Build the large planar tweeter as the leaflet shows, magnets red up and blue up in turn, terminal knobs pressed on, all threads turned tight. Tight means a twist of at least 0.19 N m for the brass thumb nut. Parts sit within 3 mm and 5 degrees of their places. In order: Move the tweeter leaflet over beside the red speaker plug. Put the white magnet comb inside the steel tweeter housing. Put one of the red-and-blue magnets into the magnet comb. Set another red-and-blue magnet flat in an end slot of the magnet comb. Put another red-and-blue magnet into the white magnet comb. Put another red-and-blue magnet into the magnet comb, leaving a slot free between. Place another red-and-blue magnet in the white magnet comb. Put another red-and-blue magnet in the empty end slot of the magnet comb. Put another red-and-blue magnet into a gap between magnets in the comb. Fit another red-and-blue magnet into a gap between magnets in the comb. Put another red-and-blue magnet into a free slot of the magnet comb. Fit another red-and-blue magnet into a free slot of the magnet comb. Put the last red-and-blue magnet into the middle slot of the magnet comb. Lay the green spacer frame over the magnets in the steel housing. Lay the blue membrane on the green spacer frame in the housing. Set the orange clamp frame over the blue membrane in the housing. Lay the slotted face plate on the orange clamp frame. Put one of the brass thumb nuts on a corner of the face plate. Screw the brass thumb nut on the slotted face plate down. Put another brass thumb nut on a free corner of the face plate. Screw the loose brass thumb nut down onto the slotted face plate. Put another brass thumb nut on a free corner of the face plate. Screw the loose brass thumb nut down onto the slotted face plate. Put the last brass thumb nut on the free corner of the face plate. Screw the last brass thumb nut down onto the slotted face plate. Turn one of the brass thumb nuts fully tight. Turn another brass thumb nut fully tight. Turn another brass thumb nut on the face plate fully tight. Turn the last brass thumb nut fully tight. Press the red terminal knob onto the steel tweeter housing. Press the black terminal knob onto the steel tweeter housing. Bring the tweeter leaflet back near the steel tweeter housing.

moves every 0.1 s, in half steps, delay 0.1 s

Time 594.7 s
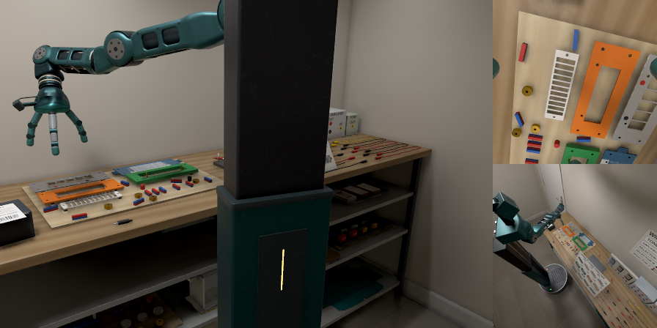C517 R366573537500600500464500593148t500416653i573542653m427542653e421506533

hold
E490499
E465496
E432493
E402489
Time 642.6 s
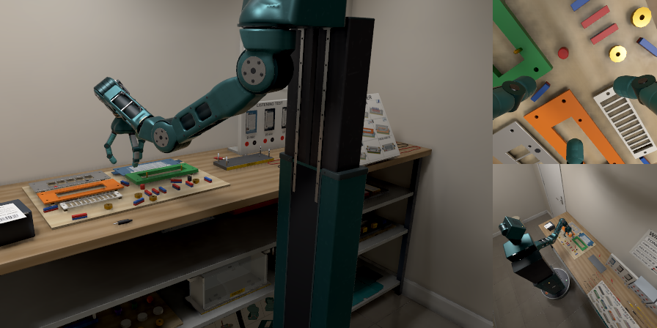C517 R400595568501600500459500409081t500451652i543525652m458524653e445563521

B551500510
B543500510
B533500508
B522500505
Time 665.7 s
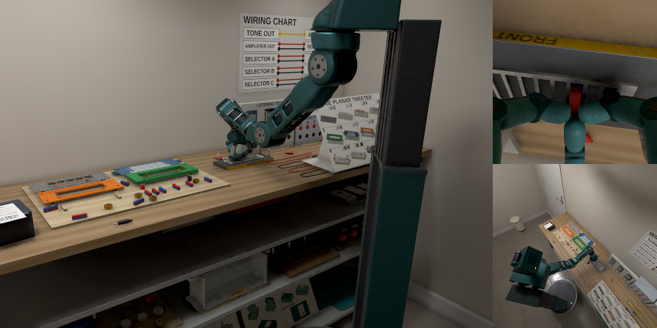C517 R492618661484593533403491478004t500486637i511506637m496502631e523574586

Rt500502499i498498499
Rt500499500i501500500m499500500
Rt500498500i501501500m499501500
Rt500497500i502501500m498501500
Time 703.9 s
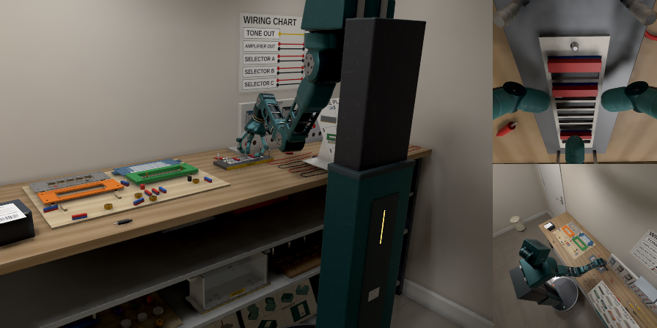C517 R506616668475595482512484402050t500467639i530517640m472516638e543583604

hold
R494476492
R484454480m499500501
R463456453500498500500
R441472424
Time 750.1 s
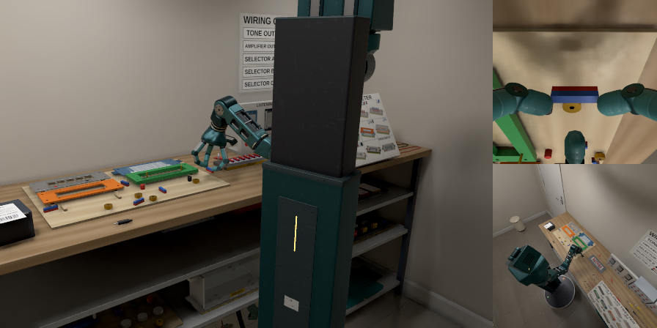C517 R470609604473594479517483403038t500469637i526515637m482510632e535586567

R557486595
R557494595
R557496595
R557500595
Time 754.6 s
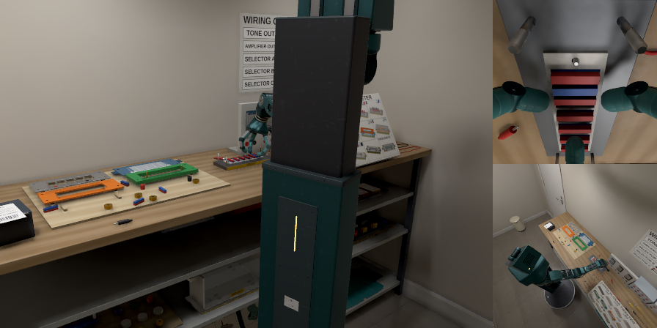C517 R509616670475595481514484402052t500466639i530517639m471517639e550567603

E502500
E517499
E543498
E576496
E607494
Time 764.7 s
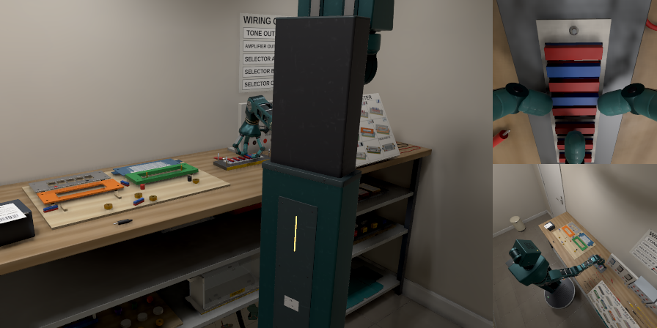C517 R504618666487599491511492401038t500469637i527515637m482511632e544571597

Rt500502499i498499499
Rt500499501i501500500
Rt500498502i501501500m499501500
Ri502501501m498501500
Rt500499502i503502502m497502500
Rt500499502i502501503m492504505
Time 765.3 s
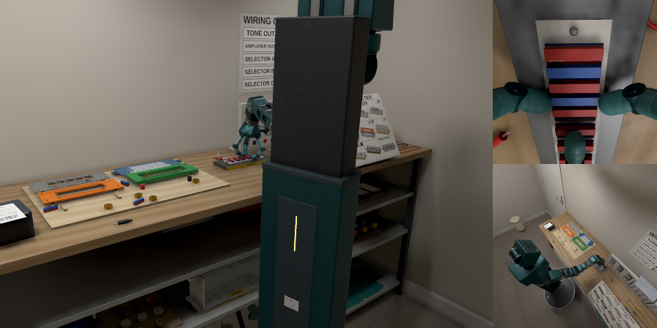C517 R504619666487599491511492401041t500468638i528516637m481511632e544571597

Rt500499500i501501502m492505506
hold
hold
hold
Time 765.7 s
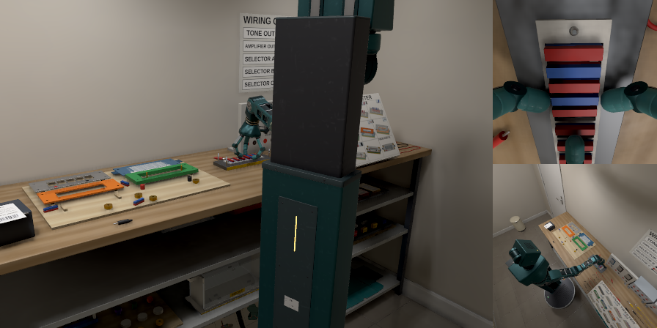C517 R504619666487599491511492401050t500467639i530517639m472516638e544571597

R500492500
R500484500
Rm499501500
R500496500m499501501
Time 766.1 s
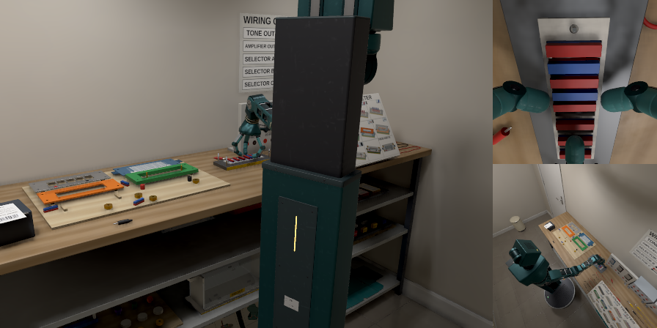C517 R504617666487599491511492401050t500467639i530517639m472516638e544571597

hold
Rm499501501
R500494500t500499500
R500476497
R497456492500504497500
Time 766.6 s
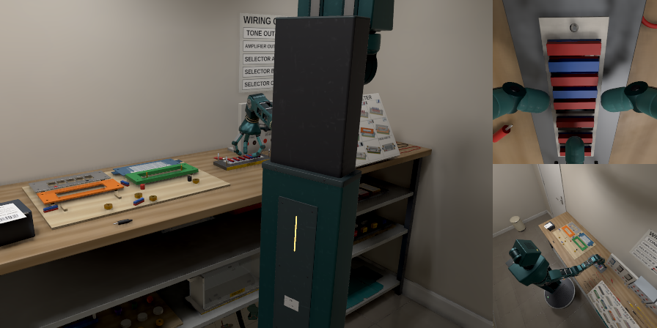C517 R504616666487599491511492401051t500466639i530517639m471517639e544571597

R488448466496522487500
R481450437491538477500
R474470418493548470500
R472490414495552468500
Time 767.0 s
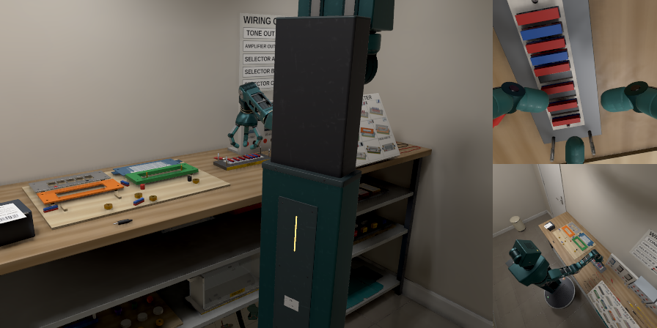C517 R501605655498599489485489402052t500466639i530517639m471517639e536569594

R479498430497544472500
R487500451497530480500
R494500475498516490500
hold
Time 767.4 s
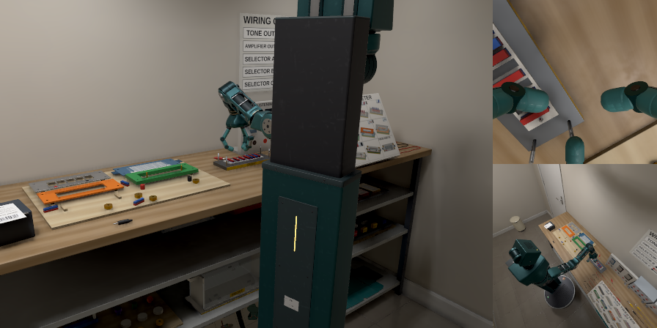C517 R498605643509599487461492408052t500466639i530517639m471517639e528567589

R500500500499500499500
hold
hold
hold
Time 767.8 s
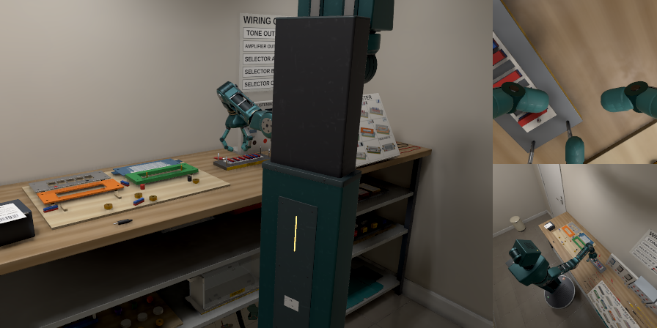C517 R498605643510599486461491409052t500466639i530517639m471517639e528567589

R501500499 B494500506
B482500516
B470499528
R492498491 B459499539
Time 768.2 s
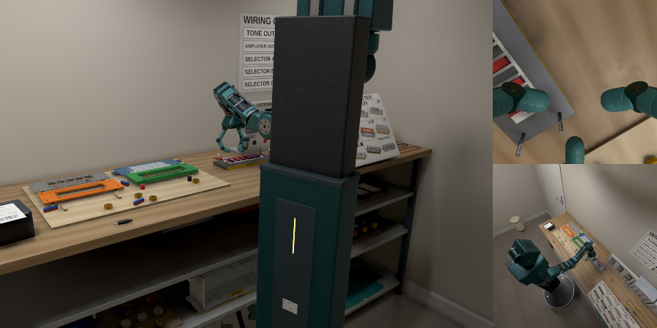C517 R489605636510599486465491407052t500466639i530517639m471517639e521567582

R490498490 B449498547
B442497553
B438497558
B437497558
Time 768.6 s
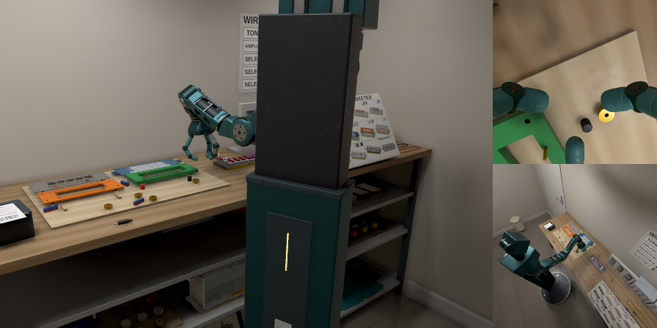C517 R461605606512599488478491403052t500466639i530517639m471517639e504567563

B437497558
B440497556
B446497550
B454498542
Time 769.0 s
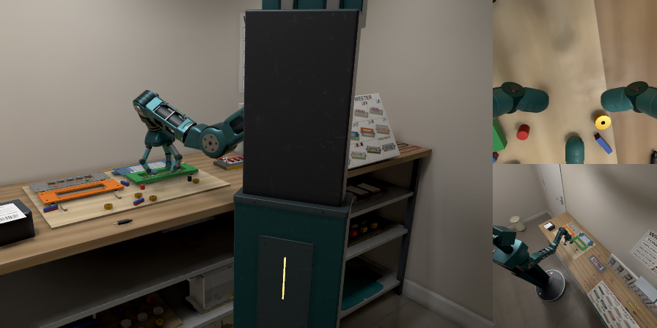C517 R431605560515599491497492400052t500466639i530517639m471517639e480567522

B464499532
B476499522
B488499511
R503502509
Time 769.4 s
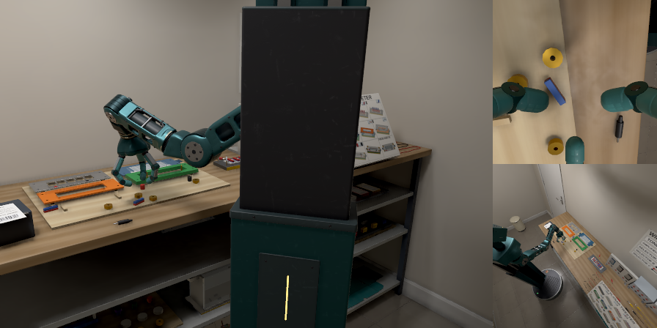C517 R422605541515599493504492400052t500466639i530517639m471517639e473567507

hold
hold
hold
hold
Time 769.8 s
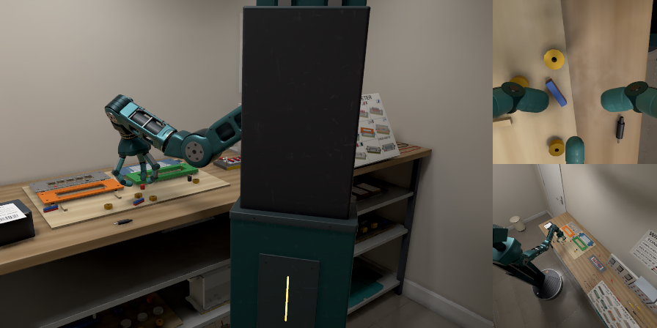C517 R423605543515599492504491400052t500466639i530517639m471517639e474567507

R499520498
R501542502
R503556503
R501556504500502500500
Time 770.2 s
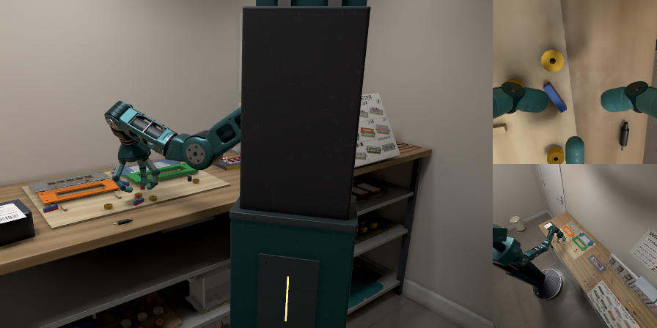C517 R423613543515599492504491400052t500466639i530517639m471517639e475569507

R501546502
R500534500
R502518499
hold
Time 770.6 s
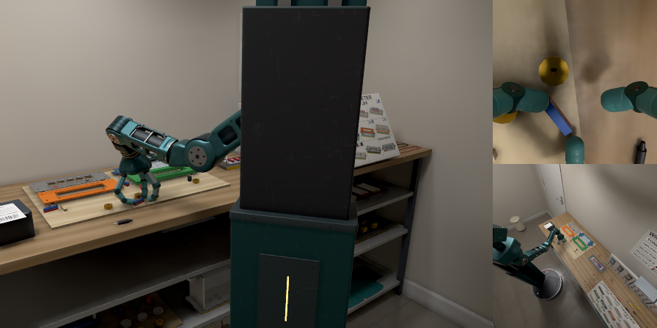C517 R423620543515598492503491400052t500466639i530517639m471517639e476570506

hold
Rt500503498i498499497m502499497
Rt500509498i493496497m507496497
Rt500501500i499500500m501500500
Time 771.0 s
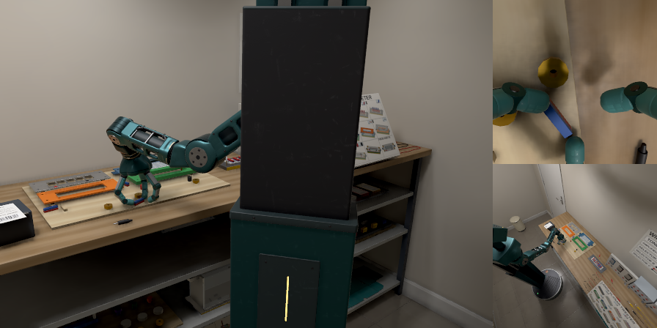C517 R423620543515599492503491400046t500469637i527516637m473516637e476570506

R500500500t500501499i497498499m503498499
Rt500504496i494497496m507496495
Rt500507496i491495494m509495494
hold
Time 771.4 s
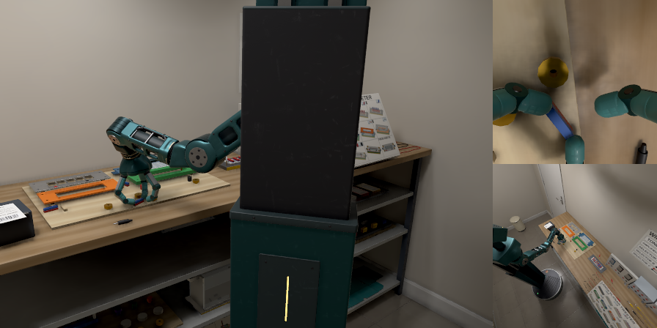C517 R423620543515599492503491400041t500469637i521512634m474515637e476570506

hold
R503472503502504499500i499499500
R508448510504516499500t500508496
R516450539513546501500
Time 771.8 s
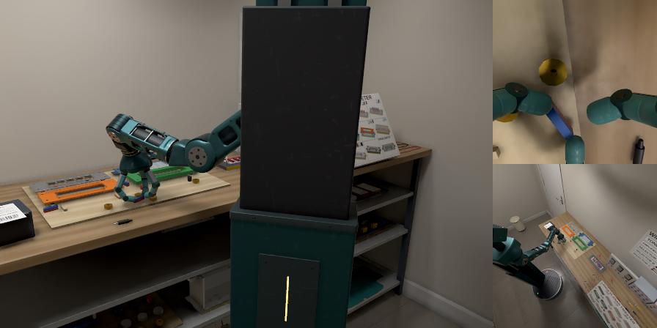C517 R424615544515599492498493400038t500469637i518510632m474515637e475569507

R527466569521576505500
R526476595526588512500
R521480609528588519500
R519480615528586524500
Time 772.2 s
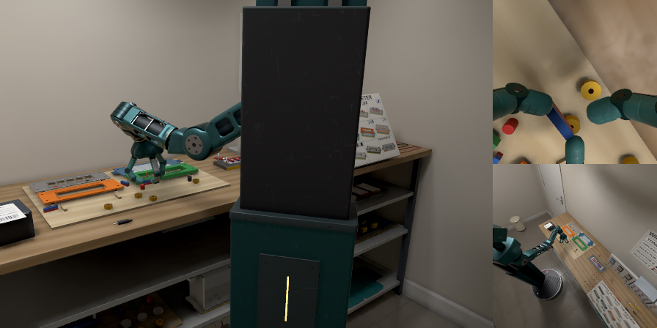C517 R428609560506600502447505415038t500469637i518510632m473515637e474564513

R518476613524586530500
R520472612522586537500
R523470609520586542500
R527470601517584547500
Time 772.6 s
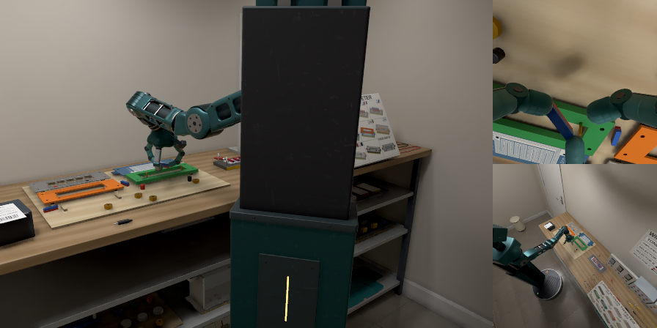C517 R433603588487596523404494473038t500469637i518510632m473515637e475551530

R528468594516584549500
R524470583510584550500
R521472573503584550500
R522474560499584549500
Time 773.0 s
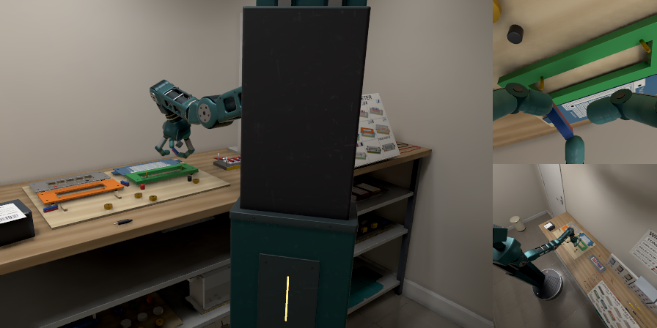C517 R438597607474586543415459532038t500469637i518510632m473515637e482547540

R525476550494586547500
R531482538486586543500
R538486529478586540500
R549488523475588535500
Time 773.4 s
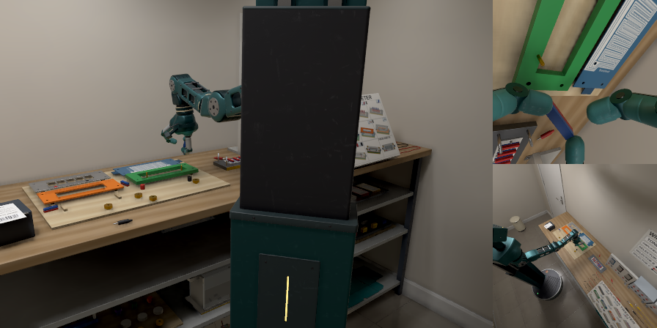C517 R444593616479583552469444577038t500469637i518510632m473515637e490545547

R558490519470588528500
R569492513467588525500
R577494508467590525500
R588494506467592521500
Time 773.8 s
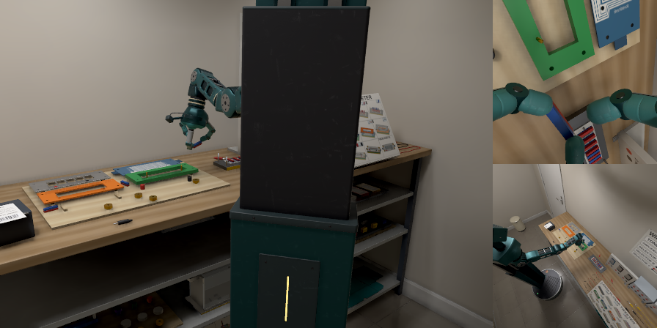C517 R459591619493591540537465586038t500469637i518510632m473515637e500545554

R596492505470592517500
R604488504475592513500
R612486503477594508500
R612484503482598504500
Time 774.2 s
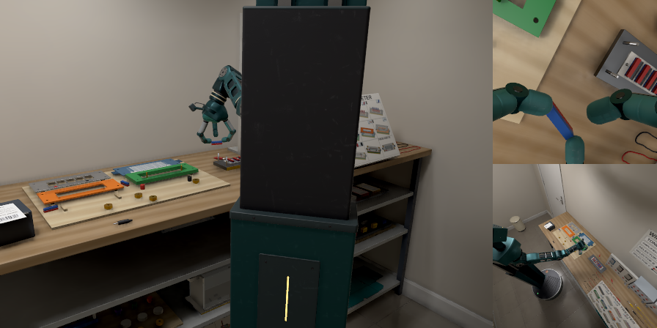C517 R482588620505597522588485545038t500469637i518510632m473515637e514552556

R608484505487598500500
R594482512494596500500
R573484524501592504500
R551488528506576504500
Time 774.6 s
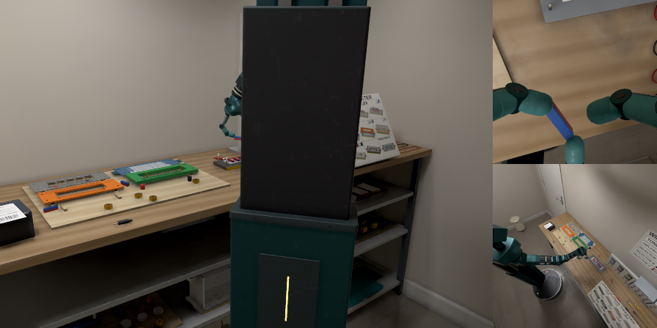C517 R503585623514599509596489476038t500469637i518510632m473515637e523557556

R531490525508552504500
R516494513506526500500
R504498505504508499500
hold
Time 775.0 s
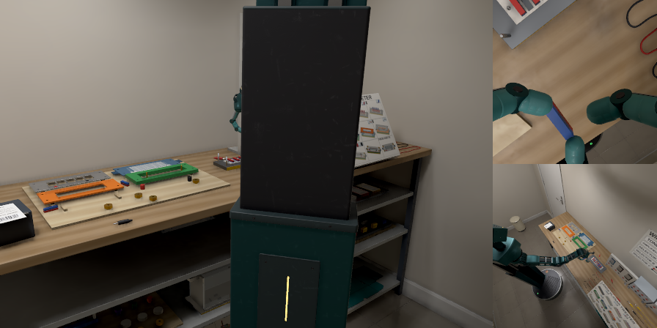C517 R507584626515598509587492452038t500469637i518510632m473515637e524558556

R499500498
hold
hold
B501500500
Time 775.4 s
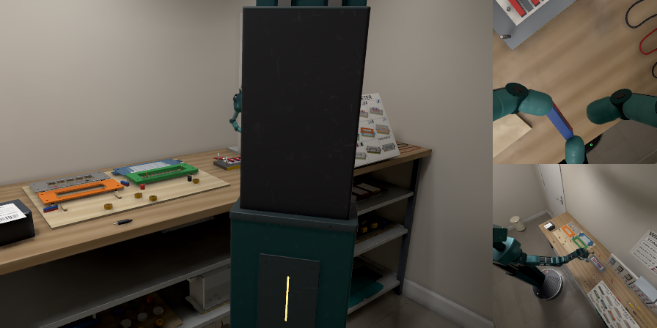C517 R507584626515598510587492452038t500469637i518510632m473515637e524558556

B508500502
B522500507
B537501518
B548502528
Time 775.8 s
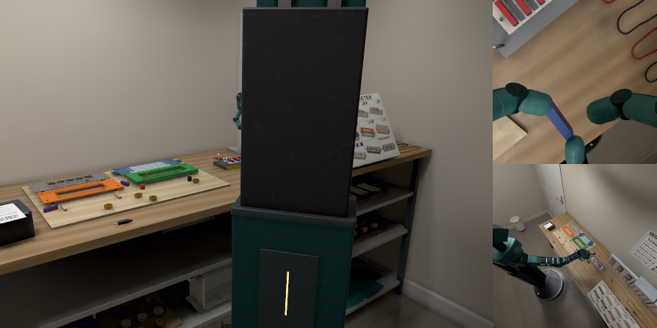C517 R510583631515598510587492451038t500469637i518510632m473515637e526558560

R498508511 B554503530
B556503528
B553503525
R501496496 B544503521
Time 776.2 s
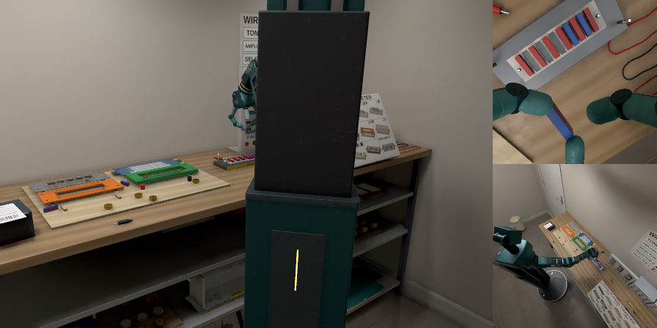C517 R504584656514598510590491458038t500469637i518510632m473515637e525558587

B531503516
R503496495 B515503508
hold
hold
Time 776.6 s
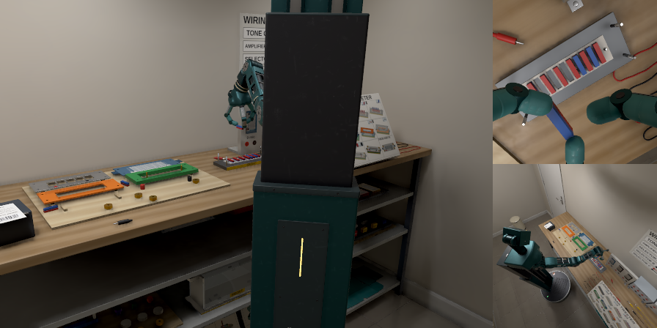C517 R500584664514598511592491461038t500469637i518510632m473515637e524558594

hold
hold
hold
hold
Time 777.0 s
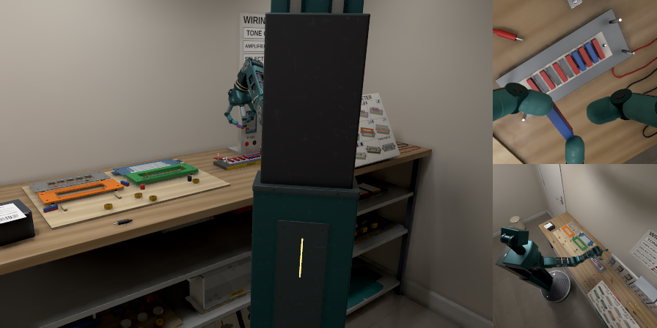C517 R501584663514598511591492460038t500469637i518510632m473515637e524558594

hold
hold
R499520498 B500500500
R500548500
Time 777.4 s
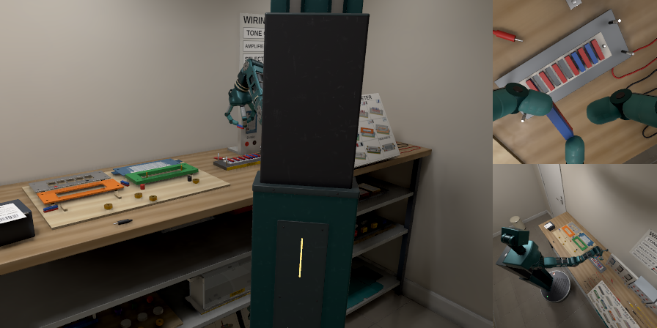C517 R501585663514598511591492460038t500469637i518510632m473515637e524559594

R498574501
R499586502
R498592499
R499586498
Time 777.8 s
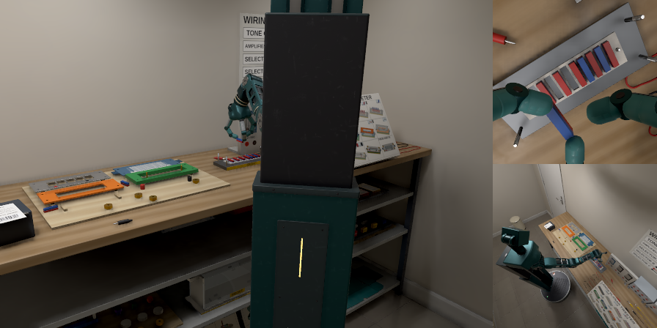C517 R501603663514598511591491460038t500469637i518510632m473515637e525566589

R500568500
R500548500
R500526500
hold
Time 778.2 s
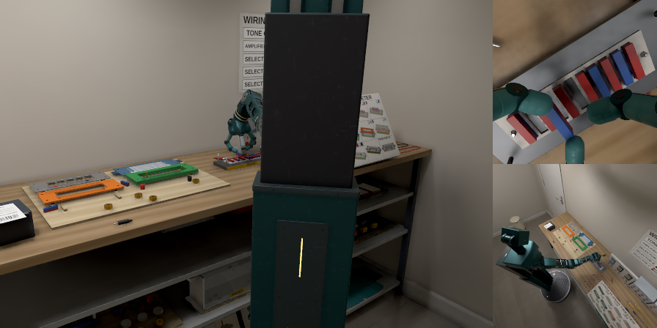C517 R501614663514598511591491460038t500469637i518510632m473515637e526569587

hold
hold
hold
R498508501497500503500
R496516501495498505500
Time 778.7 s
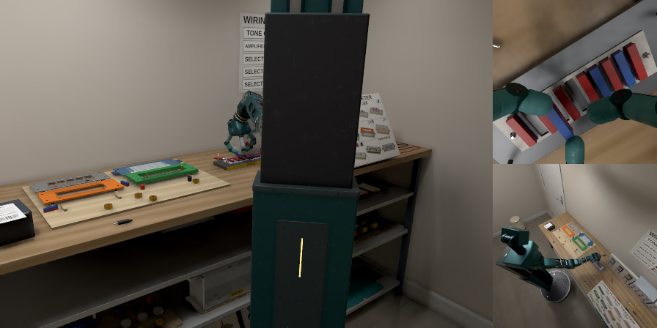C517 R500614663514598511591492460038t500469637i518510632m473515637e526568587

R499518502
R499514502
R500508500
hold
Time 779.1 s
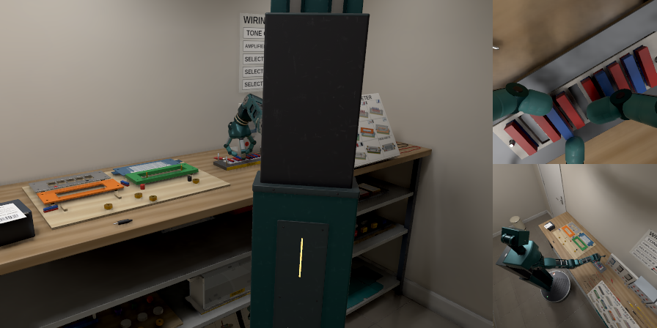C517 R500618663511599509592493461038t500469637i518510632m473515637e526568588

hold
R500500500
hold
R500502500
R500504500t500506497m507496497
Rt500502499m503499499
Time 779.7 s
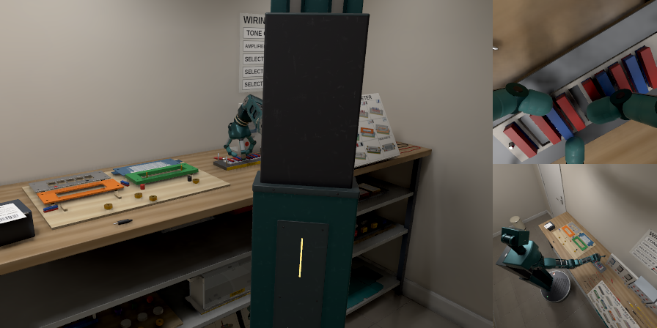C517 R500618663511599509592493461038t500469637i518510632m473515637e526568588

Rt500499501m499500500
Rt500498502i501501500m499501500
Rt500498502i502501500m498501501
Rt500498503i507504502m497502503
